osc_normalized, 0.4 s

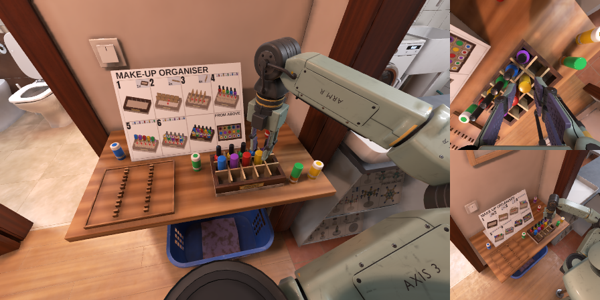R 621 -98 114, 0 0 -100, -61 -79 0, 34. Base. Camera 238 1 477, 72 1 -70, 1 -100 0

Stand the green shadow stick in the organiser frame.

[-0.073, -0.311, 0.204, 0.000, 0.000, 0.000, 0.39, 0.000, 0.000, 0.000]
